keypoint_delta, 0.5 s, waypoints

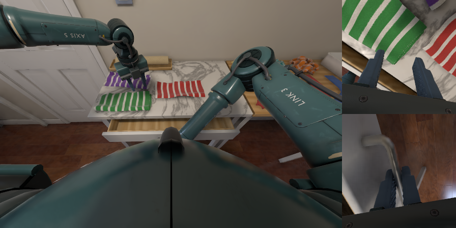R 12 545 207, 0 91 41, 3 41 -91, 11. L -145 343 400, 1 100 9, 87 -5 50, 44. Base. Head 0 54. Camera 1300, 0 81 58, 100 0 0

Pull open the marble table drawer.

R503492474500523443499507460 L500500500
